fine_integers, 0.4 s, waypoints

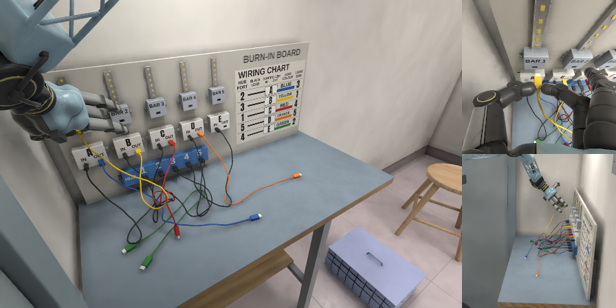R 746 612 275, 76 3 -65, 13 -99 11, 7, tips 0 -17 159, 30 94 176, 0 13 160, -30 94 176. Camera 147 393 505, 83 -22 -51, -27 -96 -3
74575,61208,27512,28017,2588,12950,721,0,-1741,15852,3034,9413,17608,0,1310,16015,-3034,9442,17647

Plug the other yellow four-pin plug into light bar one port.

75856,61543,26428,28151,2653,12950,0,0,209,14402,3034,9214,17706,0,-1441,14165,-3034,9192,17697
